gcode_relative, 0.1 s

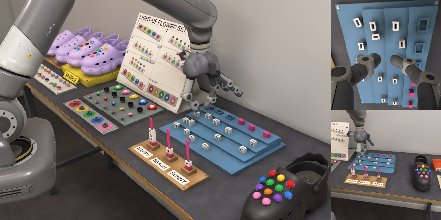R 619 190 85, -1 -1 -100, 95 30 -1, 16, tips 0 -21 176, 30 123 158, 0 18 178, -30 125 157. Base. Camera 277 -920 666, 18 87 -45, 97 -23 -7

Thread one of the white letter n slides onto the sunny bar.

G91 G1 X6.2 Y6.4 Z-4.2 A0.0 B-0.1 C1.9 S15.7
